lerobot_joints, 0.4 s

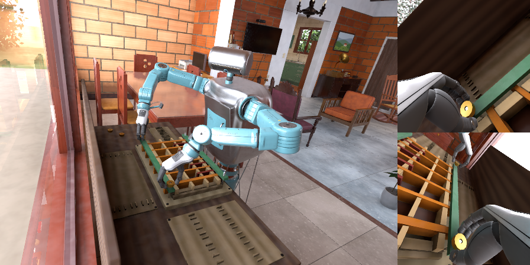R joints 117 35 -115 100 98 -35 2, 547 -74 72, 0 0 -100, 49 87 0, 34, tips 15 22 124, 23 71 126, 7 71 125. L joints 116 72 -112 115 60 -55 56, 542 339 72, -1 -1 -100, -100 -2 1, 34, tips 15 -23 124, 24 -71 125, 6 -71 125. Torso joints 204. Base. Camera 815 962 586, -46 -79 -40, -88 45 13
{"right_j1.pos": 117.0, "right_j2.pos": 34.9, "right_j3.pos": -115.2, "right_j4.pos": 100.5, "right_j5.pos": 97.6, "right_j6.pos": -34.5, "right_j7.pos": 1.6, "right_grip.pos": 36, "right_thumb_x.pos": 15.0, "right_thumb_y.pos": 22.1, "right_thumb_z.pos": 124.4, "right_index_x.pos": 23.5, "right_index_y.pos": 71.5, "right_index_z.pos": 125.7, "right_middle_x.pos": 6.6, "right_middle_y.pos": 71.0, "right_middle_z.pos": 125.3, "left_j1.pos": 116.2, "left_j2.pos": 71.9, "left_j3.pos": -111.9, "left_j4.pos": 115.3, "left_j5.pos": 60.2, "left_j6.pos": -55.2, "left_j7.pos": 55.8, "left_grip.pos": 35, "left_thumb_x.pos": 14.6, "left_thumb_y.pos": -22.5, "left_thumb_z.pos": 124.2, "left_index_x.pos": 24.2, "left_index_y.pos": -71.5, "left_index_z.pos": 125.0, "left_middle_x.pos": 6.4, "left_middle_y.pos": -71.3, "left_middle_z.pos": 125.4, "t1.pos": 204.0, "forward.pos": 0.0, "left.pos": 0.0, "turn_left.pos": 0.0}

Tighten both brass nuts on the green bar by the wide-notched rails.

{"right_j1.pos": 98.7, "right_j2.pos": 30.3, "right_j3.pos": -89.6, "right_j4.pos": 79.7, "right_j5.pos": 116.8, "right_j6.pos": -64.7, "right_j7.pos": -56.4, "right_grip.pos": 36, "right_thumb_x.pos": 15.2, "right_thumb_y.pos": 21.6, "right_thumb_z.pos": 124.4, "right_index_x.pos": 23.4, "right_index_y.pos": 70.8, "right_index_z.pos": 125.8, "right_middle_x.pos": 6.6, "right_middle_y.pos": 71.9, "right_middle_z.pos": 125.3, "left_j1.pos": 114.0, "left_j2.pos": 60.9, "left_j3.pos": -109.8, "left_j4.pos": 115.9, "left_j5.pos": 53.5, "left_j6.pos": -82.2, "left_j7.pos": 99.2, "left_grip.pos": 35, "left_thumb_x.pos": 14.6, "left_thumb_y.pos": -22.6, "left_thumb_z.pos": 124.3, "left_index_x.pos": 24.2, "left_index_y.pos": -70.9, "left_index_z.pos": 125.0, "left_middle_x.pos": 6.4, "left_middle_y.pos": -70.7, "left_middle_z.pos": 125.3, "t1.pos": 204.0, "forward.pos": 0.0, "left.pos": -0.1, "turn_left.pos": 0.0}
